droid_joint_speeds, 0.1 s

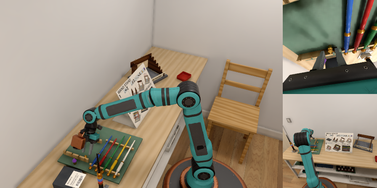R joints -22 12 103 29 60 -86, 690 353 822, -3 44 -90, -100 -8 0, 33. Camera -17 1121 2004, 34 -72 -60, -90 -44 2

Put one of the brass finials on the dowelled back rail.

[-0.04, 0.05, 0.05, 0.03, -0.11, -0.02, 0.70]
